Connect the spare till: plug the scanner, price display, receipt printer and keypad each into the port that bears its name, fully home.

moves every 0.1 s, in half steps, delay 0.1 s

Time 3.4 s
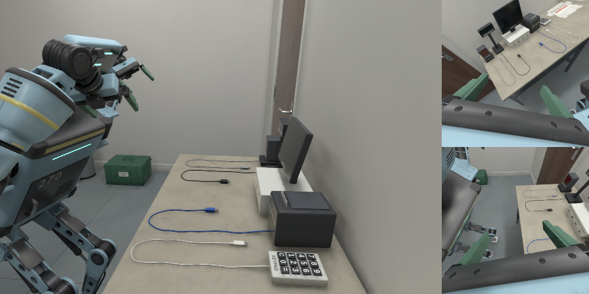C519 R427541439513566574598482500110e384562361 L415535552572562467435542437110e356555621

hold
B505502505
B517508516
B530515528
B537518535
B536518534
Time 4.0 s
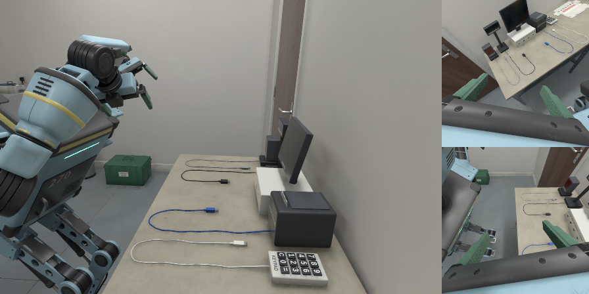C519 R443542449507566575598482507110e406562367 L422535560574562473440542432110e358555625

B527513525
B512505511
hold
hold
hold
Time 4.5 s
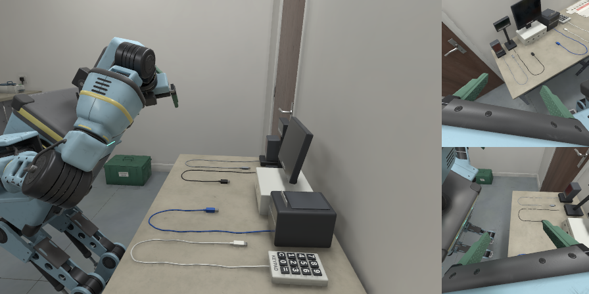C519 R452541455504566575598481512110e419562372 L426534565575561476443542429110e359555627

hold
hold
hold
hold
hold
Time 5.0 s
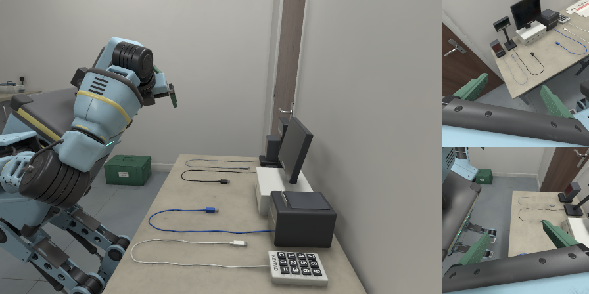C519 R452541455504566575598481511110e419562372 L426535565575562476443542429110e359555627

hold
hold
L505502502497498501500
L514504508495496502500
L525508513492494503500e523510508
L534512517489492504500e534518513
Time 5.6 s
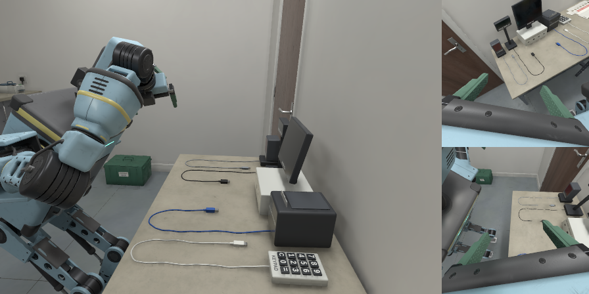C519 R452541455504566575598482511110e419562372 L428535567575562476444539427110e362556628

L543518521486490507500e536522514
L553524524483488508500e543524512
L562532523483486510500e553528513
L572540521482484512500e565532512
L579546515481482513500e573534508
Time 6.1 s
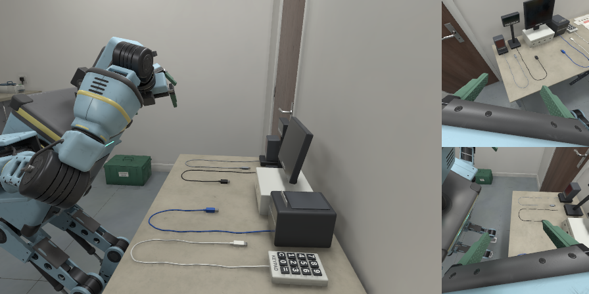C519 R452541455504566575598481511110e419562372 L443542573573564474450523416110e376563632

L584554509480482515500e577536504
L588564500482480516500e581538499
L590570490484480517500e588540495
L591578477486480516500e592540486
L589582463491480516500e597542480
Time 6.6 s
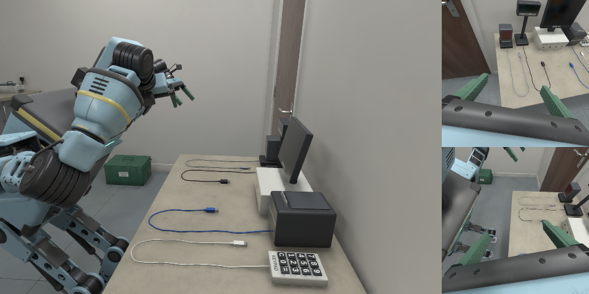C519 R452541455504566575598481511110e419562372 L467559573567570475464501407110e399574631

L583586452493482516500e596538471
L578588438494482513500e591536464
L571586429498482510500e593536454
L563582419499484508500e588534450
L553576412500486504500e583528443
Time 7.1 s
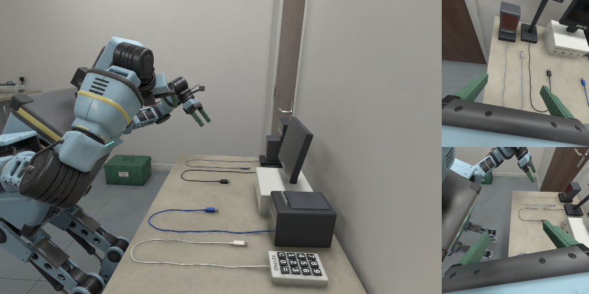C519 R452542455504566575598482511110e419562372 L489582557561577482482492402110e425584620

L541572409504488502500e574522441
L531566406505490498500e571522435
L523560405504492495500e565520433
L515554408503494493500e555516435
L508546414504496491500e548512436
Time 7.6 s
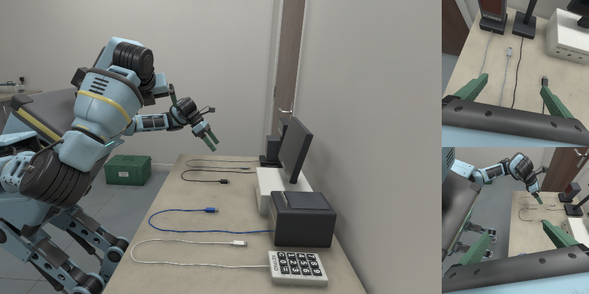C519 R452542455504566575598482511110e419562372 L499601531563577491492495400110e444590602

L504538418503498488500e540510439
L499534425503500488500e534508443
L494528434502500490500e528504451
L493522442500500491500e523506453
L494516454500500491500e517504462
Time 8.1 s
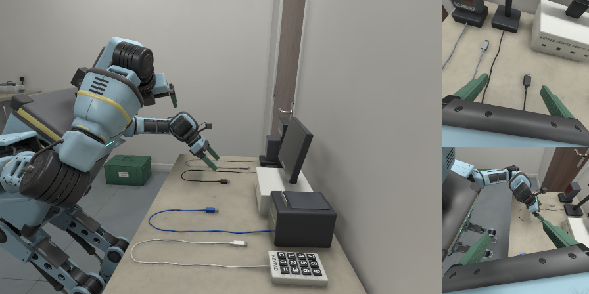C519 R452542455504566575598482511110e419562372 L500610511570571495494499400110e453592587

L494514464501502494500e513502471
L494508473500502496500e509500480
L498504486
L498502495501500498500
hold
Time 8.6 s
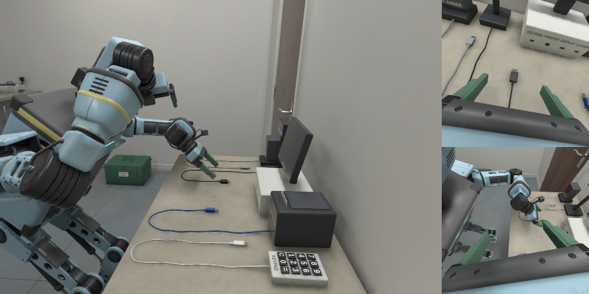C519 R452541455504566575598482511110e419562372 L499613503574567495493500400110e455592582

hold
hold
L511508500499500506460
L521518503500498511460
L523520502501498513460
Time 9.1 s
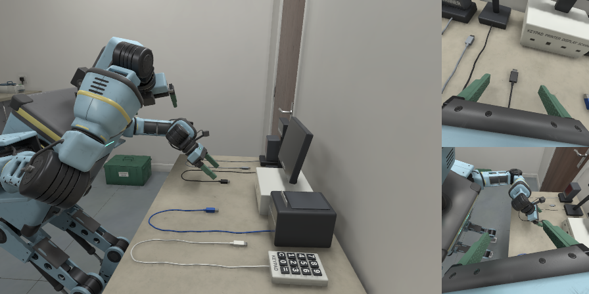C519 R452541455504566575598482511110e419562372 L501615503571570496494500400087e455593581

L524520500501498512460
L526524501500498509463
L526530501499500506500
L520530500
L512526499
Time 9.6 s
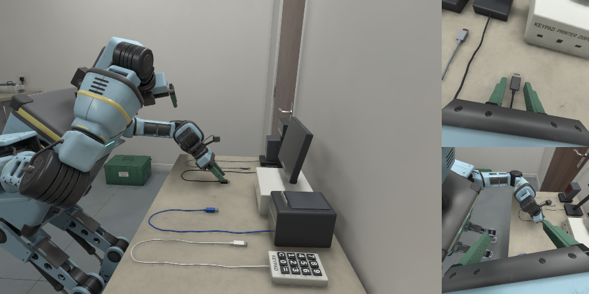C519 R452541455504566575598482511110e419562372 L507622503565576496495500400036e456595580

L505514498
L501506498500500500500
L500504500
hold
L499502502500500500464
hold
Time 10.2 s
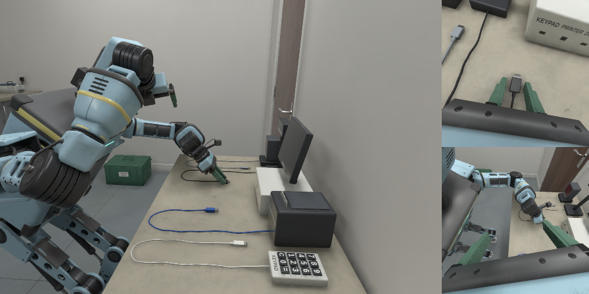C519 R452541455504566575598482511110e419562372 L508624504566575497495500400029e455596580

hold
hold
hold
hold
L506476487
L510452474
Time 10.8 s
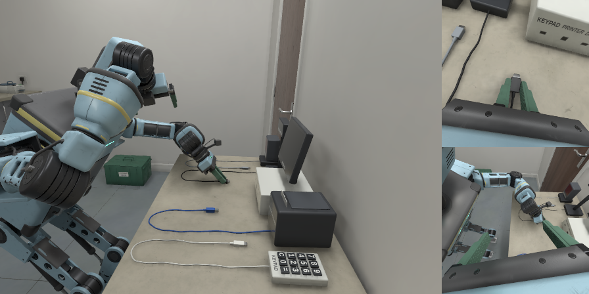C519 R452541455504566575598482511110e419562372 L508624503566575497495500400020e456595579

L519450447
L524466421e526476417
L528482407e523480405
L528494403e516486400
L528500403e508488403
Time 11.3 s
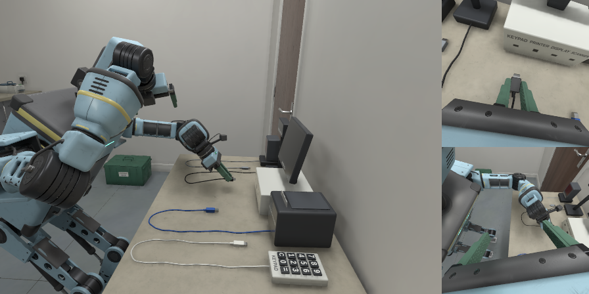C519 R452541455504566575598482511110e419562372 L514614484565576497495500400020e462590557

L530502408
L536510433
L540516459
L534512482
L524504495
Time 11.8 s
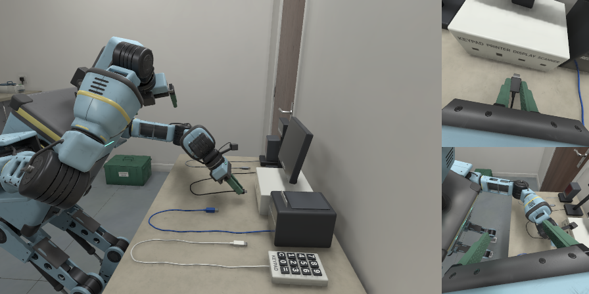C519 R452542455504566575598482511110e419562372 L524616466565576496495500400020e462588539

L515502500
L509500500
hold
hold
hold
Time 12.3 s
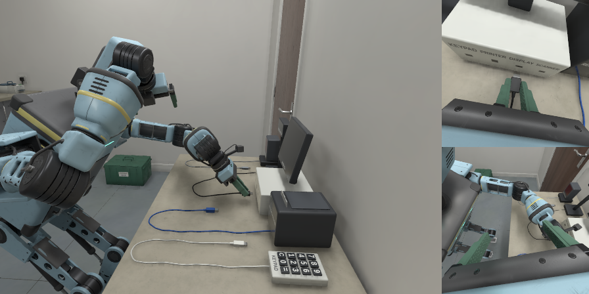C519 R452541455504566575598482511110e419562372 L527617466566575496495500400020e461588539

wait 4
L512498499
L521496498502500501500
L519498497
L516500498
L513500499
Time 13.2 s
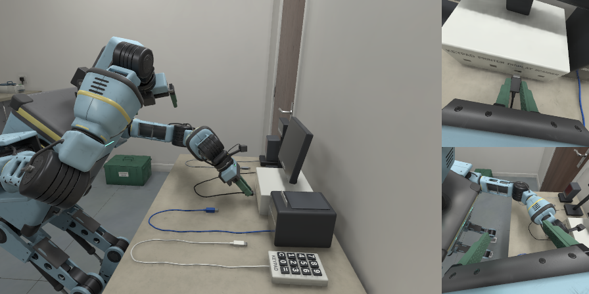C519 R452541455504566575598482511110e419562372 L530616465565576497495500400020e461587536

L512498499
L513500499
L516500498
hold
hold
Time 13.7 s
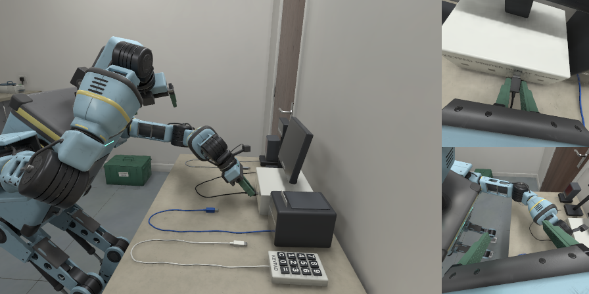C519 R452541456504566575598481511110e419562372 L532616465564577497495500400020e461586534

L513500501
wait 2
L517504501500500496500
L524508500
L530512500
L537516501
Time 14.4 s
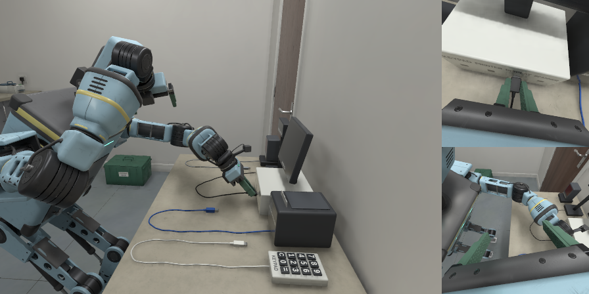C519 R451541456504566575598481511110e419562372 L532616465564577497495501400020e461586533

hold
hold
L519512502
L510506502
L504502502
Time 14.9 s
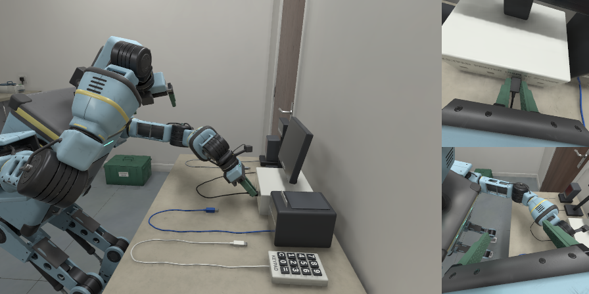C519 R451541455504566575598481511110e419562372 L533616465565576497495501400020e461586534

L501500503
L499500502
hold
hold
L506502501
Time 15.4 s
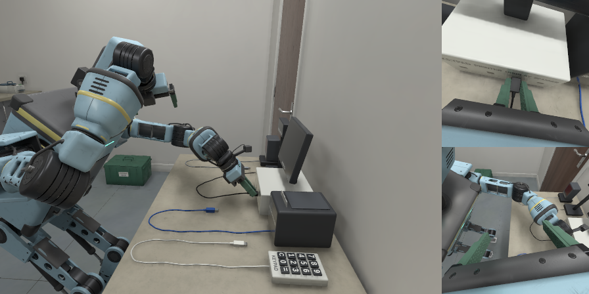C519 R452541455504566575598482511110e419562372 L533616465565576497494500400020e461587534

L511506500
L517510501
L522512501
L528516501
L532518501
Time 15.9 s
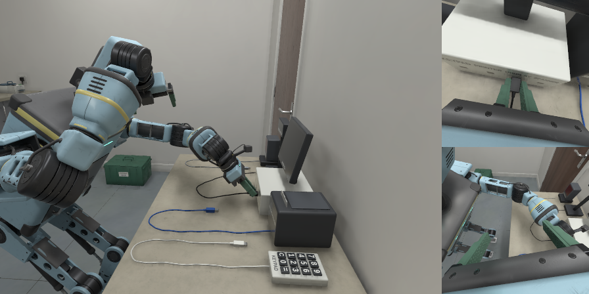C519 R451541456504566575598481512110e419562372 L533616465565576497495501400020e460586533

L532520501
L530518500
L522512501
L512508503
L505504502
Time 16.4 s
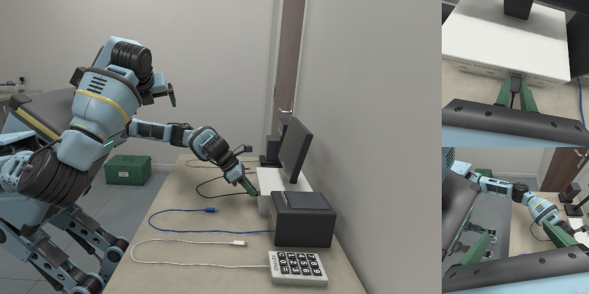C519 R452541455504566575598481511110e419562372 L533616465565576497495501400020e461586534

L502500501
L500500500
hold
hold
L506504501
L513506501
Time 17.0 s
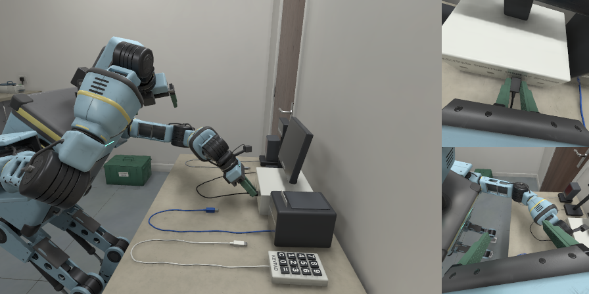C519 R452541455504566575598481511110e419562372 L533616465565576497495500400020e461587534

L517510501
L524514500
L530518500
L535522500
L537522501
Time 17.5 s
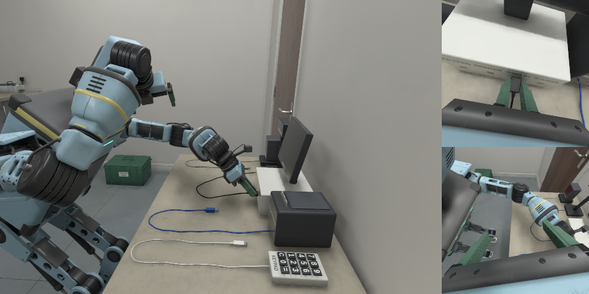C519 R450541456504566575598481512110e419562372 L533616465565576497495501400020e460586532

L534520502
L523514502
L513508501
L505504502
L500500500
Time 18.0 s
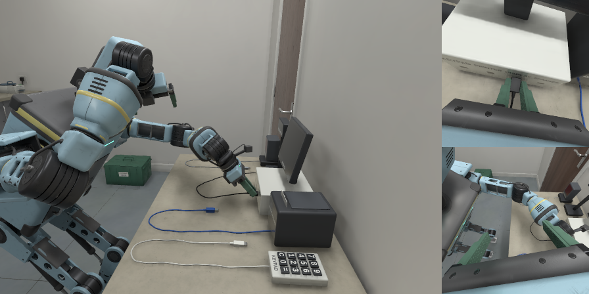C519 R452541455504566575598482511110e419562372 L533616465565576497495501400020e461586534

L500500500
hold
hold
L499498502500500500517
hold
hold
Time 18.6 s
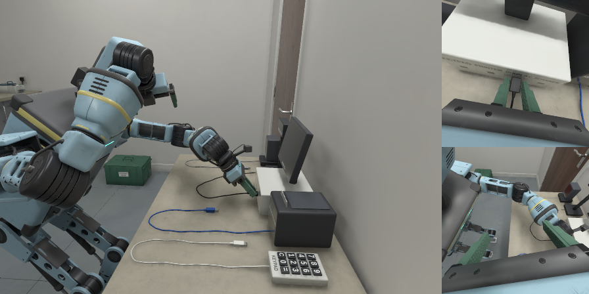C519 R452541455504566575598482511110e419562372 L533616465565576497495500400037e461586534

hold
hold
hold
R511512505502510501460 L482480501
R526526511502520501460 L464458506499500497496
R533538515501528503460 L459450532
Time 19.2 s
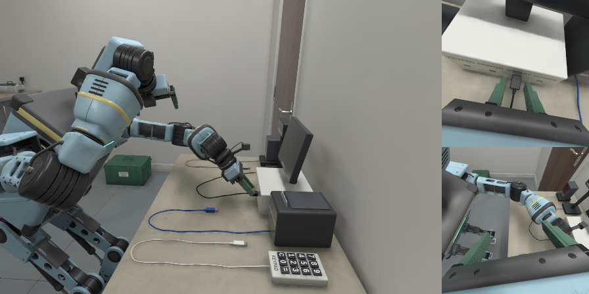C519 R455544457509565575598482504093e418563371 L529612466566575497495500400036e462585537

R538542517503532503460 L465456563499500497500
R541544516503534503460 L481474586500500496500
R542546514503536503467 L493492600500500496500
R541546512504536502500 L497500604500498496500
R540548509504536502500 L499498605501498494500
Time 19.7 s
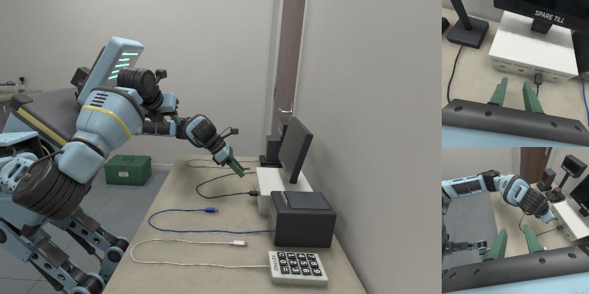C519 R466557461531564570595485472031e417567369 L524605489569572497495500400033e462586562

R537548506503536503500 L500500603501498494500
R536546503503534503500 L500500603501500494500
R535546500503534503500 L500500603499500493500e466500596
R534548498503536503500 L500500603499498493500
R530548496503536503500 L500508603500498496500
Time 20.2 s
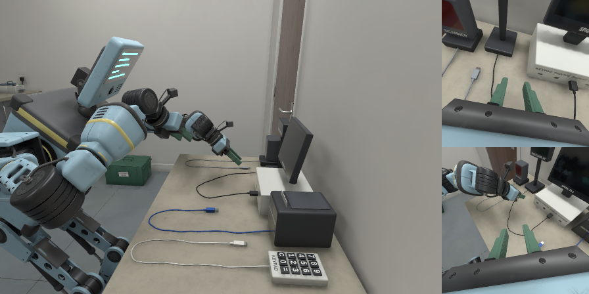C519 R475570461551564558581489442031e417570368 L524605517574567497496500400033e453587588

R527550493503536503500 L500520598501500498500
R526550490504536502500 L498530587501500498500
R525550489504534502500e505508504 L497536571
R521550487503534503500e507506508 L498530548
R519550487503536503500e508510506 L500520529
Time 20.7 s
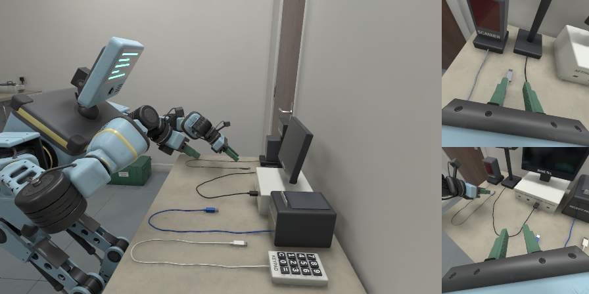C519 R482584459566564541557493418031e418573369 L523613539575566497497500400033e441590605

R516550483503536503500 L501510513
R514550482503534503500 L499506506
R510552483503536503500
R506552481503536503500
R505552480503536503500
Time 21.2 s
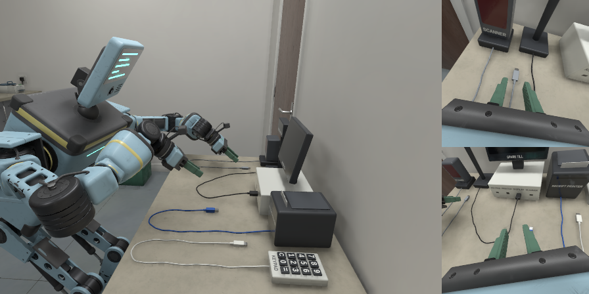C519 R486598454574565519527497404031e421578372 L523614541575566498497500400033e440591606

R503552479503534503500
R501548483503532503500
R498542484504528502500
R499530488502520501500
R499518493499512502500e506502507
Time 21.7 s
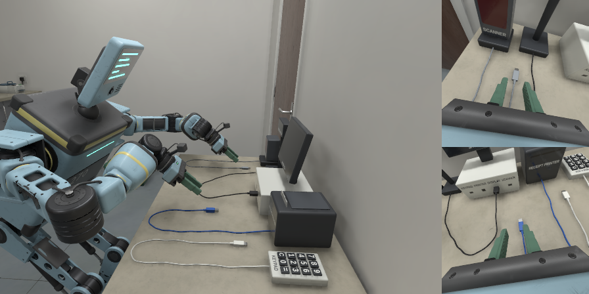C519 R486610450575566500500500400031e424584376 L523614541575566498497500400033e440591606

R499510497499506502500e504496506
R500504500
R500502500500502500500
L500502500
hold
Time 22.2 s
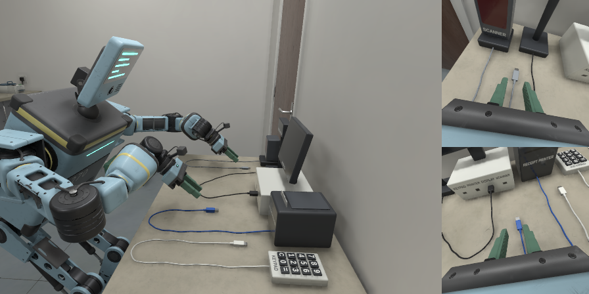C519 R486611449574567497496500400031e425584377 L523614541575566498497500400033e440591606

hold
R513518495501498507500
R526538492502498514500
R533546491502500516500
R532542492501500513500
R528538497500498509500
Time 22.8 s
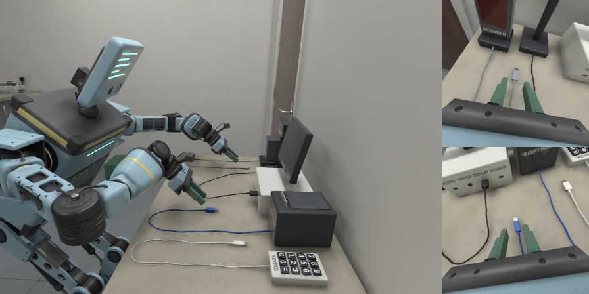C519 R491619447568574498496500400031e425587378 L523614541575566498497500400033e440591606

R522532499
R513522499500500500500
R505516498
R500508500
R500504500
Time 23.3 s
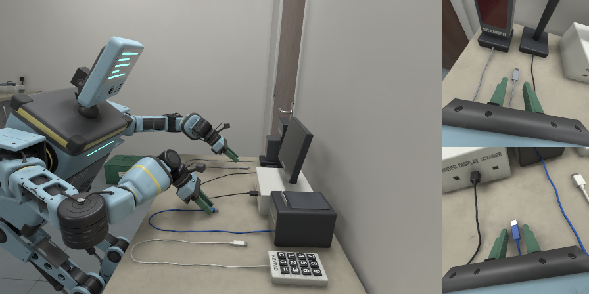C519 R495626447566575498497500400031e425590379 L523614541575566498497500400033e440591606

R500502500
R500502500500500500469
hold
hold
hold
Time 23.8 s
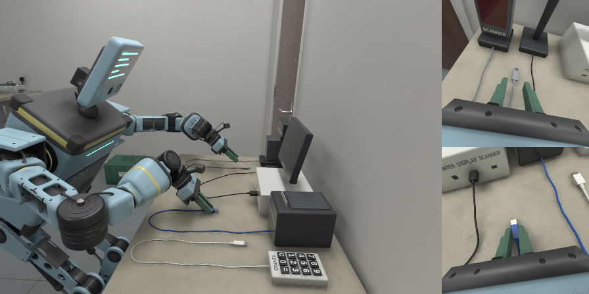C519 R495626447566575498497500400014e425590379 L523614541575566498497500400033e440591606

hold
hold
R505476504e506480505
R510448511
R523434528
R536438547
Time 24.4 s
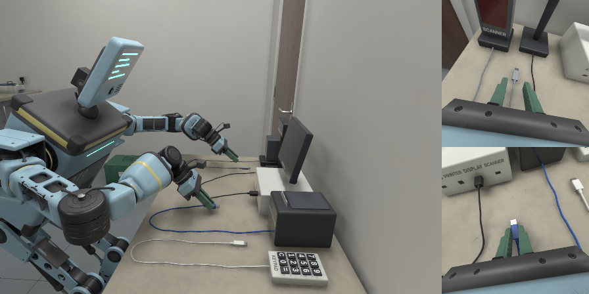C519 R497619449566575498497500400014e428585382 L523614541575566498497500400033e440591606

R550460564500502500500
R558484576
R560498582500502500500
R559502579
R558508572501502498500
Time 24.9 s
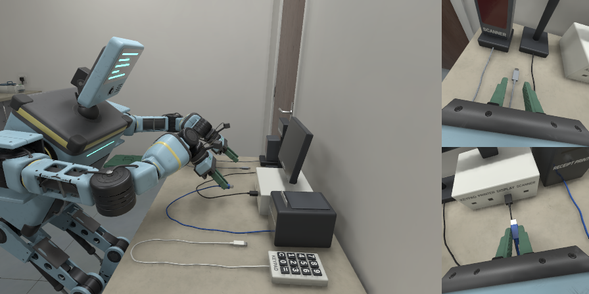C519 R511612468565576497496500400014e438581406 L523614541575566498497500400033e440591606

R554516559
R546530534
R538538513
R529530500
R521514498
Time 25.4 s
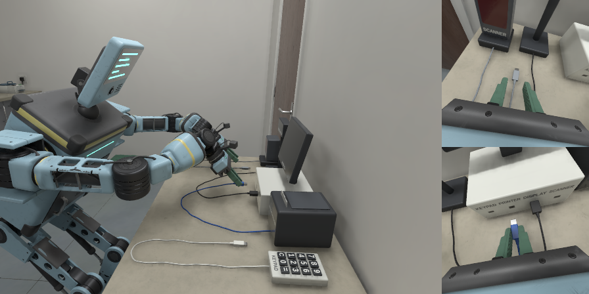C519 R524619478565576497495500400014e440584420 L523614541575566498497500400033e440591606

R512502499
R506500501
hold
R503500499
hold
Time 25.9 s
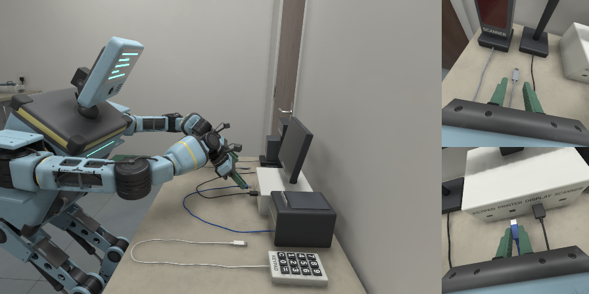C519 R526619478566575497495500400014e440584421 L523614541575566498497500400033e440591606

R500500500
hold
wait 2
R512498499497502501500
R521496498
R518496499498502499500
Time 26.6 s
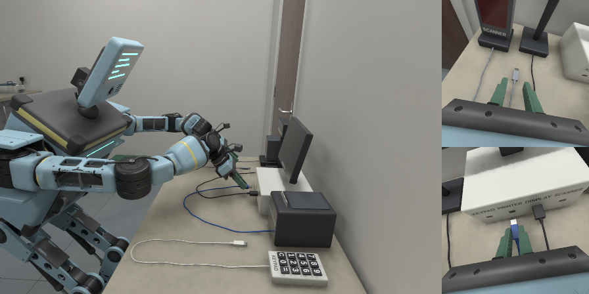C519 R528619478565576496494499400014e441583424 L523614541575566498497500400033e440591606

R513498499
R512500499
R512500499
R513500499
R513500499
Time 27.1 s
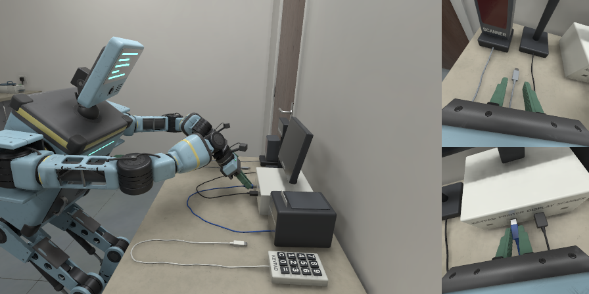C519 R532619478566575495493499400014e441583427 L523614541575566498497500400033e440591606

hold
hold
hold
R511502500
R518506499
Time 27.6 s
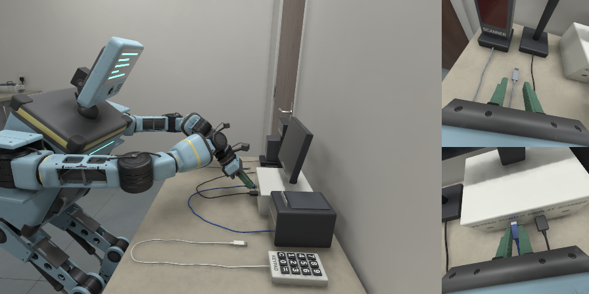C519 R533619478565575494493499400014e441582429 L523614541575566498497500400033e440591606

R522508499
R522510499
R521510498
hold
R512506499
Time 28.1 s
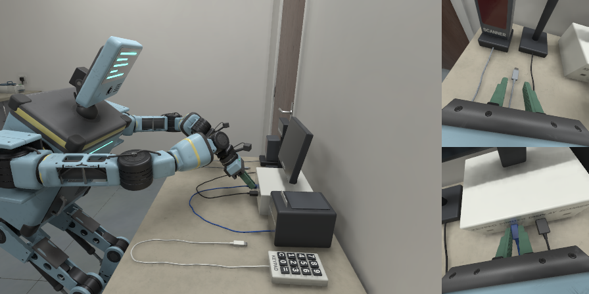C519 R534619478565576494493498400014e440582431 L522614541575566498497500400033e440591606

R504504500
R500502500
R497500501
hold
hold
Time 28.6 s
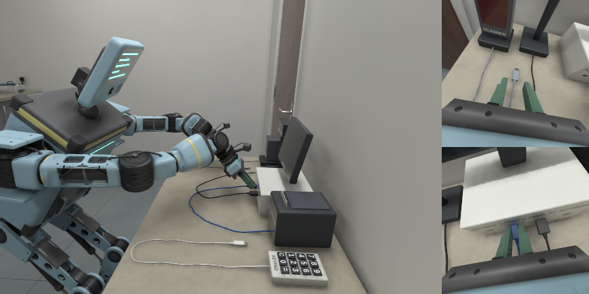C519 R534619478566575495493499400014e441582429 L523614541575566498497500400033e440591606

hold
hold
R497500501500500500517
hold
hold
hold
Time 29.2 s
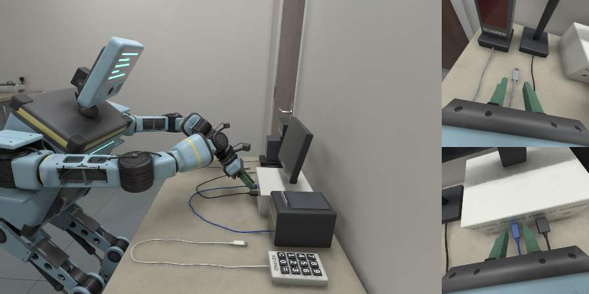C519 R534619478566575495493499400031e441582429 L523614541575566498497500400033e440591606

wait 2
R480478500 L522514499500502500500
R461456498500500500503 L544528495
R453450472501500498500 L544536495500502500500
R450456445500500496500e491480406 L535534496
R457474419499500493500 L521528496e506506492
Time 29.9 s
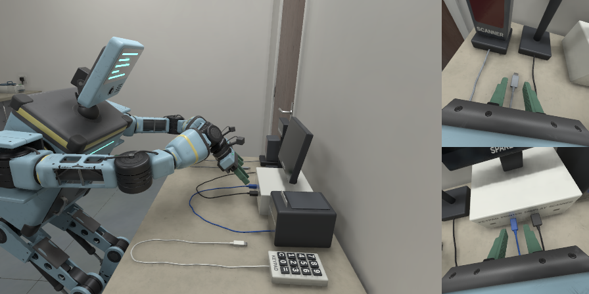C519 R526610474567574495493499400034e440578415 L531620540575566496495500400033e443594602

R468490405500498491500 L510520498
R473498398501498492500 L504514502
R472500396501500492500 L500510500500502500467
R473500398500500491500
R475500399500500491500
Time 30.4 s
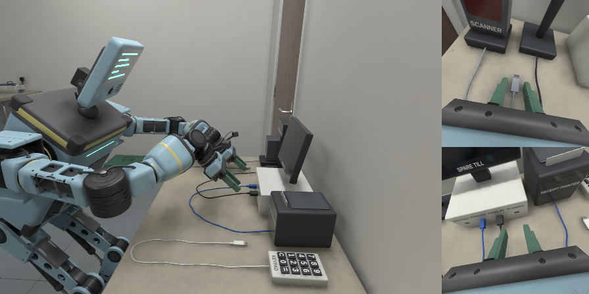C519 R517608448573568496494500400034e431581386 L533624540576565496495500400021e443594602

R475500399500500491500e443504413
R474502401499498493500 L501508498
R474508401501498494500
R474520405501500494500
R478532416
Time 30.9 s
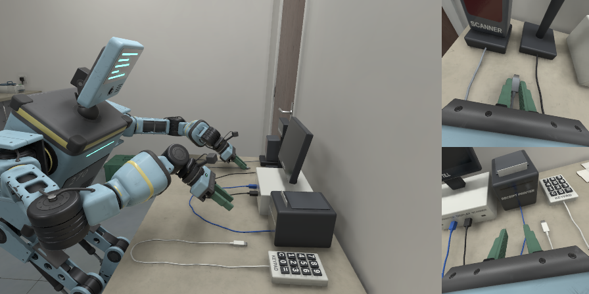C519 R509608420578562497495500400034e413585364 L533624540576565496495500400016e443594602

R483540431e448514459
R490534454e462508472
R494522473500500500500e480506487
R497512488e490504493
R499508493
